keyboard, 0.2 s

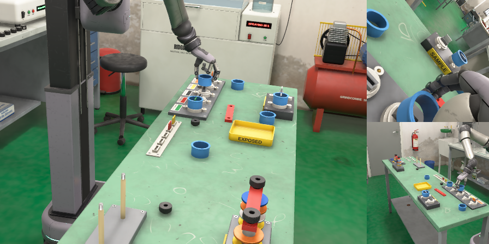R 112 495 1548, 1 100 0, 97 -1 -23, 43, tips 13 11 104, 20 66 105, 5 68 105, -8 36 47. Base. Camera 576, 3 40 92, 100 -6 0

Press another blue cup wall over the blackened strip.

> d1 f15 x15
